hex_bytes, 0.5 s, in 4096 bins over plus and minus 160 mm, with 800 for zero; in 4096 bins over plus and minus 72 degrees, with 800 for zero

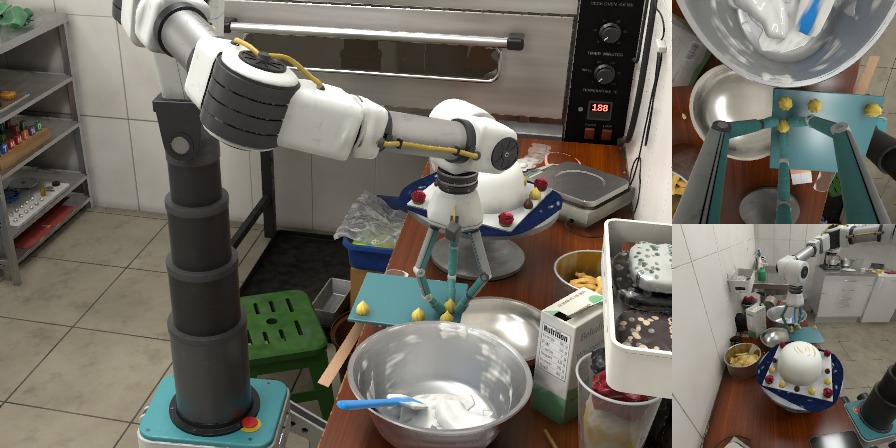R 173 744 1172, 0 100 0, -77 0 63, 17, tips 0 -16 199, 12 7 200, -13 7 199. Base. Camera 1628, 0 46 89, 100 1 0

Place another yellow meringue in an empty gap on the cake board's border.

721807644801800828FC1800800800800800800800800800800800800
